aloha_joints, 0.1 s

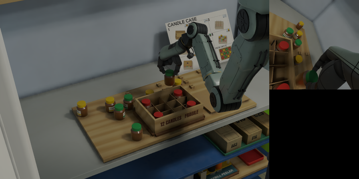R joints 30 18 102 26 -90 -57, 617 -202 1007, 12 -18 -98, 86 51 1, 20, tips 20 29 148, 20 83 150, 8 54 76, -14 51 67. Torso joints 754. Base. Camera -394 895 1860, 64 -55 -54, -68 -74 -5
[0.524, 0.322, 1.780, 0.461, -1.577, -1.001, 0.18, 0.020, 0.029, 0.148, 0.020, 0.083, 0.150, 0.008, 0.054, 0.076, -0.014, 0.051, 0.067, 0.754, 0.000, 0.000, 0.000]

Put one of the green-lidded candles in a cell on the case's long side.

[0.505, 0.259, 1.872, 0.512, -1.648, -1.051, 0.05, 0.021, 0.043, 0.145, 0.022, 0.069, 0.147, 0.008, 0.054, 0.076, -0.014, 0.050, 0.068, 0.754, 0.000, 0.000, 0.000]
